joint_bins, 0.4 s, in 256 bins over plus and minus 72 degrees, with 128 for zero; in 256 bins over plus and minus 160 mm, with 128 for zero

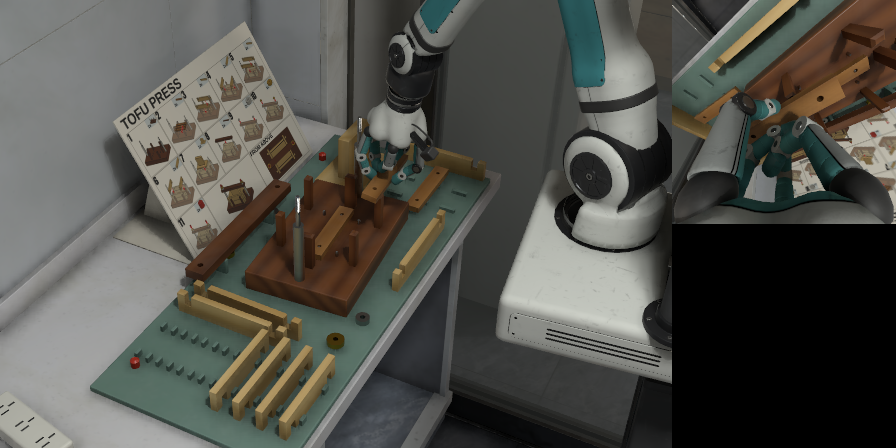R joints 28 17 130 10 23 -33, 452 -192 926, 18 -2 -98, 98 -7 18, 26, tips 0 -21 146, -20 7 93, 12 18 147, -12 18 148, 12 4 123. Torso joints 701. Base. Camera 10 1234 1960, 28 -74 -61, -94 -35 0

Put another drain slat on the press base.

110 134 130 133 113 138 18 128 128 128 128 128 128 128 128 128 128 128 128 128 128 128 128 128 128 128
